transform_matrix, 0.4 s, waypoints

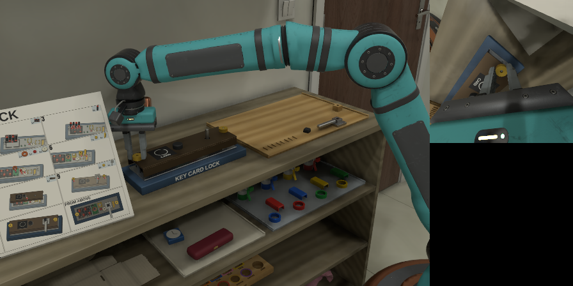R 799 373 85, 0 1 -100, 81 58 0, 23. Base. Camera 33 1051 592, 54 -72 -43, -81 -59 -4
matrix: -0.580 0.815 -0.001 0.799 0.815 0.580 0.009 0.373 0.008 0.004 -1.000 0.085; gripper: 0.023
base: 0.000 0.000 0.000

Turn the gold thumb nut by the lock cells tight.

matrix: -0.955 0.295 -0.004 0.799 0.295 0.955 0.000 0.371 0.004 -0.001 -1.000 0.086; gripper: 0.034
base: 0.000 0.000 -0.001
